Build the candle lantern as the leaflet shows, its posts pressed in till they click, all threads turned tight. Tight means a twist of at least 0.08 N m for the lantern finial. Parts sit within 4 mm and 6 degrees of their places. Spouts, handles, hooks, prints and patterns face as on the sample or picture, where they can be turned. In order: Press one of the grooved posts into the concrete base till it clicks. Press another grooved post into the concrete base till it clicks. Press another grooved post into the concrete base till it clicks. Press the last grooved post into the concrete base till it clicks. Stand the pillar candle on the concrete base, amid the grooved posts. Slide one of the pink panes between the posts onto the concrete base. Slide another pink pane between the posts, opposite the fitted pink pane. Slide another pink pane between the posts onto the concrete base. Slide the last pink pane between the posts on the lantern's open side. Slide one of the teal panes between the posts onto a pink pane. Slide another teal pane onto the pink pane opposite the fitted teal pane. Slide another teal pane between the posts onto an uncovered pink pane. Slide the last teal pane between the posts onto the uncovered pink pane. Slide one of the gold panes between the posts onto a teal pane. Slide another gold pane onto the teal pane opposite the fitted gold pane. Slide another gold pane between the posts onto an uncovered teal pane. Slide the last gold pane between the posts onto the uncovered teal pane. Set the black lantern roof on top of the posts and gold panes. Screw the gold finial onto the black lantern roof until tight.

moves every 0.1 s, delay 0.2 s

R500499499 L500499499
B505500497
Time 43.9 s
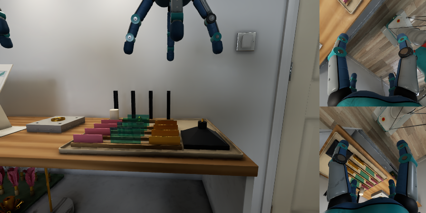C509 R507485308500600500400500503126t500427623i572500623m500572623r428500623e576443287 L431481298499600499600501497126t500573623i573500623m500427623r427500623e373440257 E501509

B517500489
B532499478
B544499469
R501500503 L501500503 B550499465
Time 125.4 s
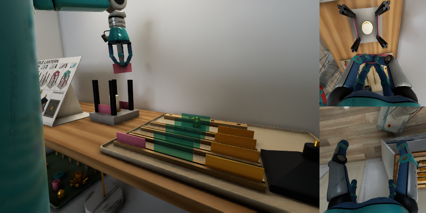C513 R593483218500600500486500599126t500427623i572500623m500572623r428500623e609443148 L466489394505600508482493598002t500508622i508500622m500492622r492500622e415453338 E551512

L498507497
L499504498500500500500
hold
hold
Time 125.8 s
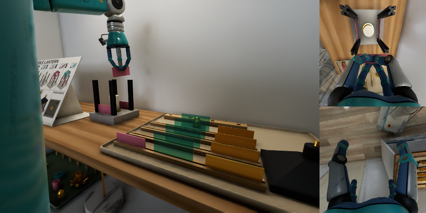C513 R593483218500600500486500599126t500427623i572500623m500572623r428500623e609443148 L465492394505600509477493597002t500508622i508500622m500492622r492500622e414453337 E551512

hold
L499501498
L498505497500499500500
L497507496
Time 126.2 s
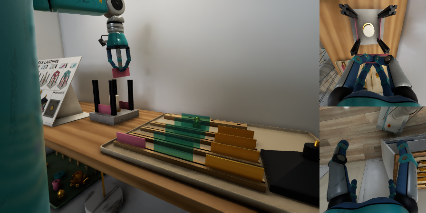C513 R593483218500600500486500599126t500427623i572500623m500572623r428500623e609443148 L465493394505599509477493597002t500508622i508500622m500492622r492500622e413453337 E551512

L497508496
L499507498498500501500
L500506500495500502500
L501507502494501503500
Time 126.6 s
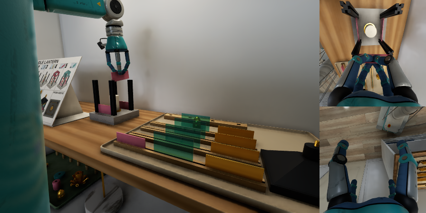C513 R593483218500600500486500599126t500427623i572500623m500572623r428500623e609443148 L464496393505599509476493597002t500508622i508500622m500492622r492500622e412452335 E551512

L501508502494501503500
L500512501496500503500
L500518501
L500526501499500501500
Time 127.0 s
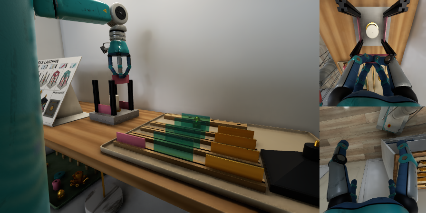C513 R593483218500600500486500599126t500427623i572500623m500572623r428500623e609443148 L464500393501600500477500597002t500508622i508500622m500492622r492500622e415455339 E551512

L499532500
L499535500
L499536500
L499533499
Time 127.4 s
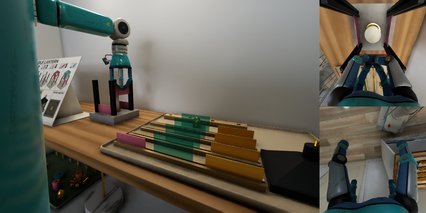C513 R593483218500600500486500599126t500427623i572500623m500572623r428500623e609443148 L464513394499600499477501597002t500508622i508500622m500492622r492500622e416457340 E551512

L499528500e503502502
L499520500501500500500e503501502
L499513500
L499507499
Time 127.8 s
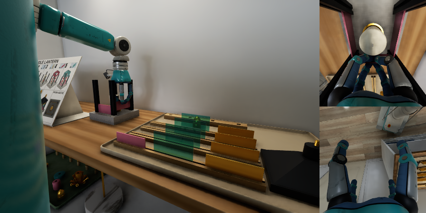C513 R593483218500600500486500599126t500427623i572500623m500572623r428500623e609443148 L464527394500600499477501597002t500508622i508500622m500492622r492500622e417459341 E551512

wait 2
L499499500t500493496i489500493m500512493r511500494
Lt500498499i496500498m500504498r504500498
Lt500501500i501500500m500499500r499500500
L499497500t500502500i502500500m500498500r498500500
L499488500t500503500i503500500m500497500r497500500
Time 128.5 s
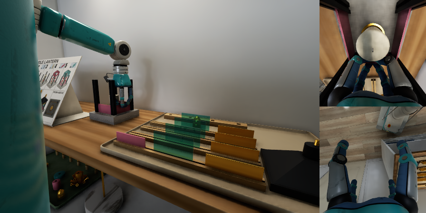C513 R593483218500600500486500599126t500427623i572500623m500572623r428500623e609443148 L464529394499600499477500597004t500509622i509500622m500491623r491500623e417459341 E551512

L499477500t500503500i503500500m500497500r497500500
L499467499
L499461499
L500457499i501500500
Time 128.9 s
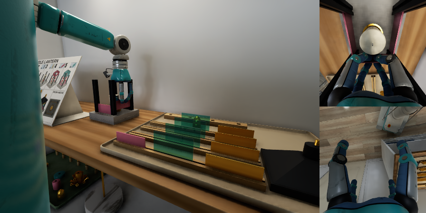C513 R593483218500600500486500599126t500427623i572500623m500572623r428500623e609443148 L464523394499600500477500597011t500512623i512500623m500488623r488500623e417458341 E551512

L500457499t500501500i502500500m500499500r499500500
L500459498499503500500t500502500
L501463495499507500500m500498500r499500500
L505477483500515500500r499500500
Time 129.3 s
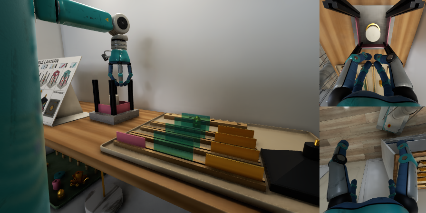C513 R593483218500600500486500599126t500427623i572500623m500572623r428500623e609443148 L464505393499600500477500597013t500513623i513500623m500487623r487500623e416455339 E551512

L509492469500523500500t500502500i502500500m500498500r498500500
L512504459500527500500
L514509456500527500500
L515512453500527500500
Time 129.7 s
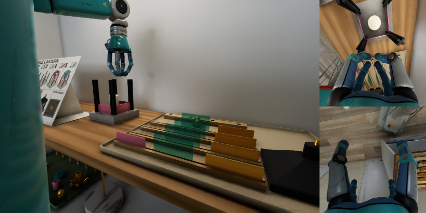C513 R593483218500600500486500599126t500427623i572500623m500572623r428500623e609443148 L467497384499600500504500600017t500515623i515500623m500485623r485500623e414453337 E551512

L515513452500528500500
L515513452499528499500
L515513453499527499500
L514513453500527500500
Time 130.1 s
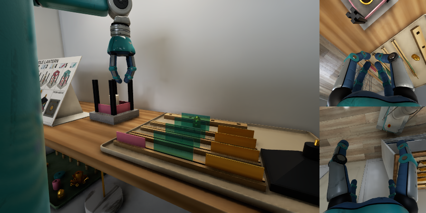C513 R593483218500600500486500599126t500427623i572500623m500572623r428500623e609443148 L473503363499600500545500589018t500516623i516500623m500484623r485500623e409450332 E551512

L514514453500528500500
L515515454500528500500
L514517459499527500500
L510521468499525500500
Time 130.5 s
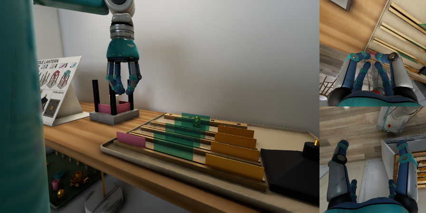C513 R593483218500600500486500599126t500427623i572500623m500572623r428500623e609443148 L480510342499600500578500563018t500516623i516500623m500484623r485500623e408449332 E551512

L506523479500521499500
L502522489500514499500
L500518497500508500500
L500510500500504500500
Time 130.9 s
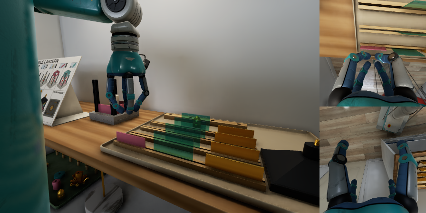C513 R593483218500600500486500599126t500427623i572500623m500572623r428500623e609443148 L483520330500600500595500532018t500516623i516500623m500484623r485500623e412452336 E551512

hold
L499498500500500500500
L499498500
L500500500
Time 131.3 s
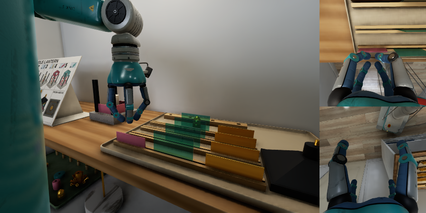C513 R593483218500600500486500599126t500427623i572500623m500572623r428500623e609443148 L484524330500600500596500527018t500516623i516500623m500484623r485500623e413454337 E551512

L500507500
L499515500
L499520500
L499522500t500497500i497500500m500504500r504500500
